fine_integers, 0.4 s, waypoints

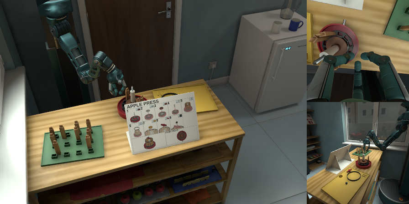R 490 232 185, 12 1 -99, -43 -90 -6, 17, tips 0 -19 152, 15 9 151, -13 7 152. Base. Camera 1909 -59 1344, -71 26 -65, 35 94 -1
49004,23155,18492,-30273,6894,-1781,1734,0,-1877,15197,1496,864,15149,-1287,743,15162,0,0,0

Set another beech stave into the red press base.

56149,15694,18717,-29287,11369,-1000,723,0,-1611,15177,1220,762,15139,-1112,700,15142,-2,0,-3
